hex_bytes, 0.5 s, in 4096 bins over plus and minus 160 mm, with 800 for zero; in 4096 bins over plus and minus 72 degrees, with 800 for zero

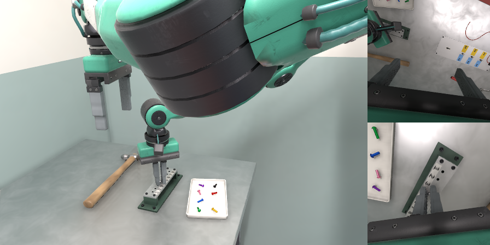R -83 455 738, 1 100 0, -95 1 -31, 7. L -147 184 558, 0 100 0, -20 0 -98, 110. Camera 505, -1 35 94, 100 3 0

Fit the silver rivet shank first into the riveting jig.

80D7F780D80C80A7FBCEE7FF801800800800800000
